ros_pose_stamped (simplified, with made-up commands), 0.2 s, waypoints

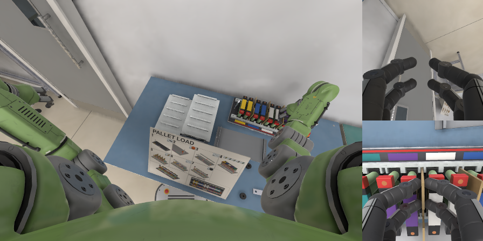R 482 -577 102, 1 1 -100, 36 93 1, 2, tips 18 -8 146, 18 10 146, -18 10 146, -18 -9 146. L 399 519 384, 38 32 -87, -65 76 0, 17, tips 18 16 146, 18 -17 147, -18 -17 146, -18 16 146. Base. Head 0 62. Camera 97 -1 825, 47 0 -88, 0 -100 0
right_pose: {position: {x: 0.4822, y: -0.5768, z: 0.1016}, orientation: {x: 0.182, y: 0.983, z: 0.006, w: 0.006}}
right_gripper: {position: 0.0025}
right_thumb: {thumb_x: 0.0185, thumb_y: -0.0085, thumb_z: 0.1457}
right_index: {index_x: 0.0184, index_y: 0.0100, index_z: 0.1460}
right_middle: {middle_x: -0.0184, middle_y: 0.0097, middle_z: 0.1462}
right_ring: {ring_x: -0.0184, ring_y: -0.0088, ring_z: 0.1462}
left_pose: {position: {x: 0.3989, y: 0.5186, z: 0.3839}, orientation: {x: -0.333, y: 0.907, z: 0.089, w: 0.243}}
left_gripper: {position: 0.0169}
left_thumb: {thumb_x: 0.0181, thumb_y: 0.0163, thumb_z: 0.1464}
left_index: {index_x: 0.0184, index_y: -0.0165, index_z: 0.1467}
left_middle: {middle_x: -0.0184, middle_y: -0.0166, middle_z: 0.1464}
left_ring: {ring_x: -0.0184, ring_y: 0.0160, ring_z: 0.1461}
base: {forward: 0.0000, left: 0.0000, turn_left: 0.000}
head: {pan: 0.000, tilt: 1.082}

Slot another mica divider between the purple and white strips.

right_pose: {position: {x: 0.4823, y: -0.5769, z: 0.1015}, orientation: {x: 0.182, y: 0.983, z: 0.006, w: 0.006}}
right_gripper: {position: 0.0082}
right_thumb: {thumb_x: 0.0185, thumb_y: -0.0115, thumb_z: 0.1453}
right_index: {index_x: 0.0184, index_y: 0.0135, index_z: 0.1456}
right_middle: {middle_x: -0.0184, middle_y: 0.0132, middle_z: 0.1458}
right_ring: {ring_x: -0.0184, ring_y: -0.0118, ring_z: 0.1457}
left_pose: {position: {x: 0.3991, y: 0.5184, z: 0.3840}, orientation: {x: -0.333, y: 0.907, z: 0.089, w: 0.243}}
left_gripper: {position: 0.0170}
left_thumb: {thumb_x: 0.0181, thumb_y: 0.0158, thumb_z: 0.1465}
left_index: {index_x: 0.0184, index_y: -0.0166, index_z: 0.1466}
left_middle: {middle_x: -0.0184, middle_y: -0.0167, middle_z: 0.1463}
left_ring: {ring_x: -0.0184, ring_y: 0.0160, ring_z: 0.1460}
base: {forward: -0.0001, left: -0.0001, turn_left: 0.000}
head: {pan: 0.003, tilt: 1.081}
